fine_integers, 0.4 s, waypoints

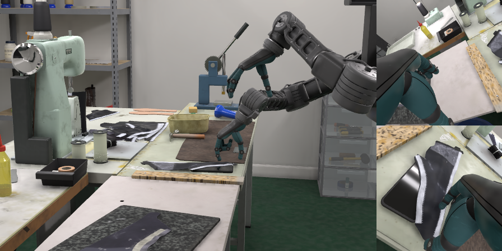R 535 -150 32, -10 2 -99, 99 -11 -10, 40, tips 15 9 124, 15 84 126, 6 44 74, -10 40 66. L 503 139 309, 0 0 -100, -100 0 0, 96, tips 15 12 123, 21 -106 124, 4 -106 125, -13 -107 122. Base. Camera 699 1745 560, -1 -98 -21, -100 1 1
53523,-15012,3247,-22778,-20431,986,3975,1529,919,12436,1497,8430,12550,640,4358,7384,-1003,3996,6596,50271,13884,30936,22210,-22215,-5,9600,1511,1201,12308,2105,-10568,12423,400,-10622,12529,-1251,-10688,12155,0,0,0

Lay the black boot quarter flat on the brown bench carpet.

53344,-14045,1609,-22781,-20434,984,3979,1523,942,12438,1488,8465,12518,642,4359,7395,-1004,3983,6568,50262,13886,30936,22206,-22219,-10,9600,1511,1201,12308,2105,-10567,12423,399,-10622,12529,-1251,-10688,12155,-2,21,1
